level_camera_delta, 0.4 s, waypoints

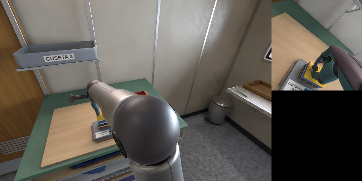R -203 480 523, 0 100 0, -34 0 94, 7, tips 15 31 124, 16 62 125, 6 45 63, -10 42 56, -22 42 51. Base. Camera 625, 0 55 84, 100 0 0

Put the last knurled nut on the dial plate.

R500510500500500500493t501512497i502489497m500499501r500500500l500500500 B500500500
